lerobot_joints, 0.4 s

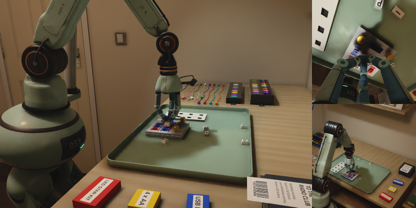R joints -11 19 118 -3 34 102, 396 84 57, 0 0 -100, 3 -100 0, 3, tips 0 -9 147, 6 4 147, -11 6 148. Torso joints 258. Base. Camera 644 -767 352, -32 91 -27, 95 32 -4
{"j1.pos": -11.5, "j2.pos": 19.5, "j3.pos": 118.1, "j4.pos": -3.3, "j5.pos": 33.7, "j6.pos": 102.1, "grip.pos": 2, "thumb_x.pos": 0.0, "thumb_y.pos": -8.7, "thumb_z.pos": 146.7, "index_x.pos": 6.2, "index_y.pos": 3.7, "index_z.pos": 146.5, "middle_x.pos": -11.4, "middle_y.pos": 6.0, "middle_z.pos": 147.6, "t1.pos": 257.9, "forward.pos": 0.0, "left.pos": 0.0, "turn_left.pos": 0.0}

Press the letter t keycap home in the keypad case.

{"j1.pos": -11.6, "j2.pos": 20.9, "j3.pos": 118.2, "j4.pos": -3.3, "j5.pos": 32.5, "j6.pos": 102.3, "grip.pos": 0, "thumb_x.pos": 0.0, "thumb_y.pos": -1.6, "thumb_z.pos": 142.6, "index_x.pos": -2.9, "index_y.pos": -1.7, "index_z.pos": 141.1, "middle_x.pos": 0.5, "middle_y.pos": -0.2, "middle_z.pos": 141.1, "t1.pos": 257.4, "forward.pos": -0.1, "left.pos": 0.2, "turn_left.pos": 0.0}
